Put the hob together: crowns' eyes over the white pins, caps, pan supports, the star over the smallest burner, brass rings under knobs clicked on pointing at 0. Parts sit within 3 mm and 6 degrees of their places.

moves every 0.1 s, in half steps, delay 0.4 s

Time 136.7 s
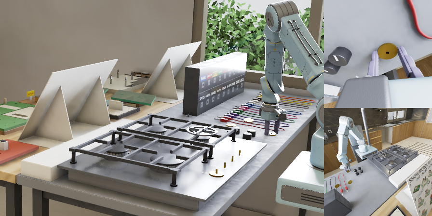C514 R611647766500600500583500556041e605527722

R481436458
R470430435
R462426418
R457426412
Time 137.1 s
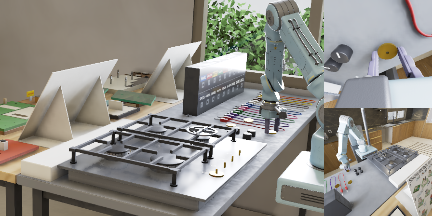C514 R611643765500600500583500556040e605526721

R453432407
R448440403
R440452400
R435466398
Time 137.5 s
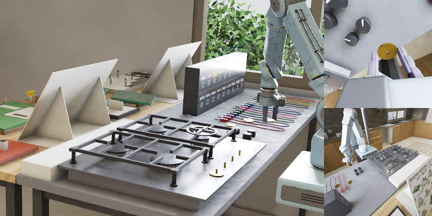C514 R604628750500600500583500556040e605513704

R431480398
R429492398500500500500
R429498398
R432500395
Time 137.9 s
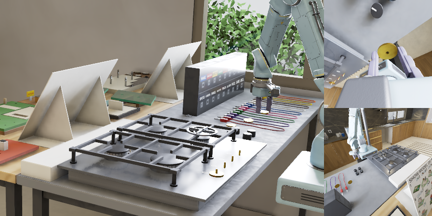C514 R593616729500600500583500556040e607503681

R435500393
R442500393
R447500386
R454500387e499502445
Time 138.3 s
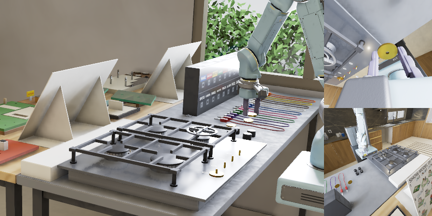C514 R578614706500600500583500556040e608499667

R461500382
R464500380
R468500378
R467500376
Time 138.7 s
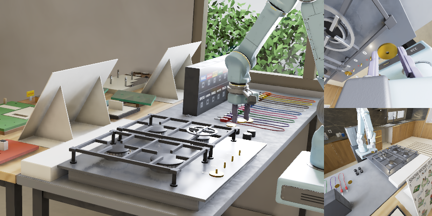C514 R566614682500600500583500556040e608499656

R468504378
R464508384
R464514398501500502500
R464520413
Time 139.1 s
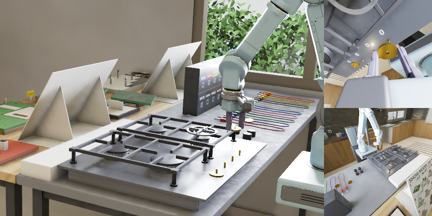C514 R558614655500600500583500556040e608500644

R474526444
R486528474
R494518492
hold
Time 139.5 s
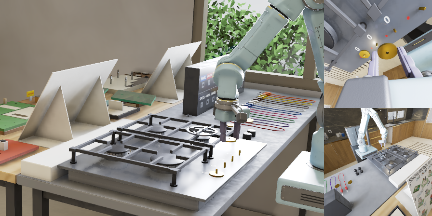C514 R551616631500600501583500556040e605503632

hold
hold
hold
hold
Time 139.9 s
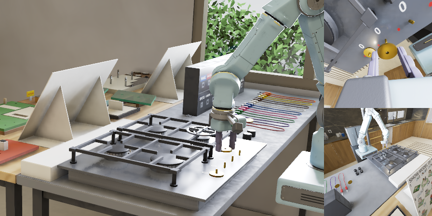C514 R549621625500600500583500556040e600507626

hold
R503520501
R504538500
R504540498
R502532499
R502528499
R501524502
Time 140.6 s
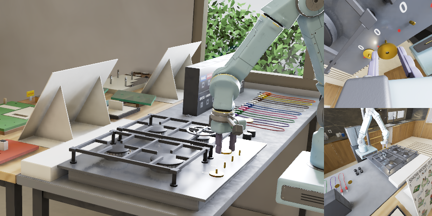C514 R549624625500600500583500556040e599508626

R501524502
R500524500
R500516500
hold
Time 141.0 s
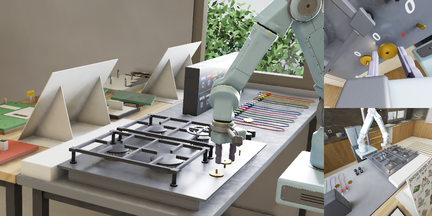C514 R549631625500600500583500556040e594511624

hold
R500502500500500500510
hold
hold
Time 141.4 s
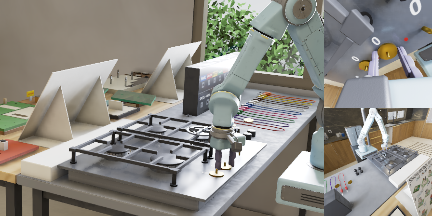C514 R549635625500600500583500555040e590513624

hold
R499500498
R497496497
R495482498e515494493
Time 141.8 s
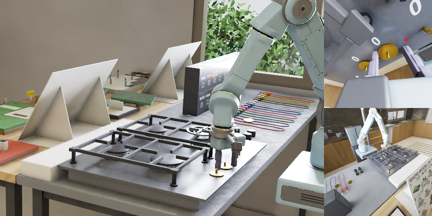C514 R549635625500600500583500555050e590513624

R497460503
R504444527
R509438562
R513442591
R518450606
